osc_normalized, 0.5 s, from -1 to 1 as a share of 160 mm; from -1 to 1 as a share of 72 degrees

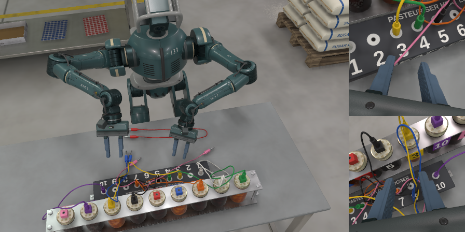R 594 -264 1083, 61 -11 -79, -20 -98 -2, 36. L 544 -7 922, 51 -31 -81, -53 -85 -1, 36. Base. Camera 1271 -176 2050, -64 13 -76, 21 98 -1

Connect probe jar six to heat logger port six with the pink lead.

[-0.571, 0.275, -0.500, 0.105, 0.321, -0.158, 0.35, -0.214, 0.211, -0.053, 0.280, 0.322, -0.220, 0.35, 0.000, 0.000, 0.000]
